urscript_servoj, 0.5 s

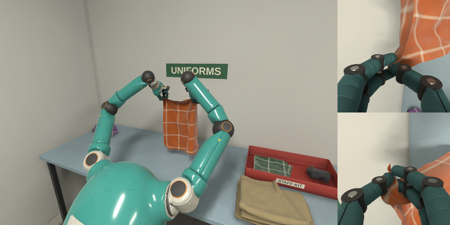R joints 151 51 -53 76 69 -106 -130, 610 -104 453, 76 2 -65, -65 -1 -76, 0, tips 0 -7 147, 12 5 148, -12 4 148. L joints 160 59 -69 80 -100 99 -126, 602 126 450, 77 1 -64, -64 -2 -77, 0, tips 0 0 144, 12 -4 147, -12 -2 147. Torso joints 304. Base. Camera -417 -470 735, 83 46 -32, 48 -88 -3
servoj([2.6441, 0.8955, -0.9268, 1.3246, 1.1980, -1.8550, -2.2774]) # right
rq_move(255) # right
set_thumb([0.000, -0.007, 0.147]) # right
set_index([0.012, 0.005, 0.148]) # right
set_middle([-0.012, 0.004, 0.148]) # right
servoj([2.7893, 1.0259, -1.2122, 1.3988, -1.7516, 1.7250, -2.1993]) # left
rq_move(255) # left
set_thumb([0.000, 0.000, 0.144]) # left
set_index([0.012, -0.004, 0.147]) # left
set_middle([-0.012, -0.002, 0.147]) # left
set_torso([0.304])
set_base([0.000, 0.000, 0.0000])

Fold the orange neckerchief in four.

servoj([2.6377, 0.9136, -0.9211, 1.3331, 1.2012, -1.8549, -2.2875]) # right
set_thumb([0.000, 0.009, 0.139]) # right
set_index([0.012, -0.008, 0.142]) # right
set_middle([-0.012, -0.010, 0.141]) # right
servoj([2.7866, 1.0446, -1.2088, 1.4088, -1.7491, 1.7265, -2.2087]) # left
set_thumb([0.000, -0.016, 0.135]) # left
set_index([0.012, 0.010, 0.140]) # left
set_middle([-0.012, 0.012, 0.140]) # left
set_base([0.000, 0.000, 0.0001])
